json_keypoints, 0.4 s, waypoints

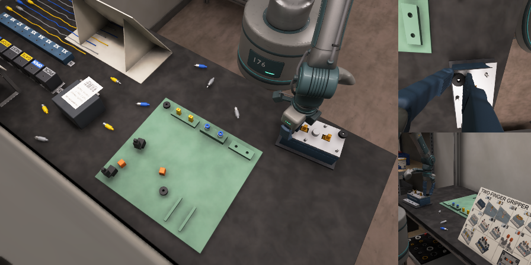R 445 209 83, -12 3 -99, -96 26 13, 24. Base. Camera 948 195 810, -41 -27 -87, -53 85 -1
{"arm": {"points": [460.2, 204.8, 202.1, 466.5, 202.9, 80.3, 424.2, 214.3, 85.9]}, "base": [0.0, 0.0, 0.000]}

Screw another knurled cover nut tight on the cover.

{"arm": {"points": [457.3, 200.2, 202.6, 455.3, 206.2, 82.3, 448.0, 224.9, 85.1]}}
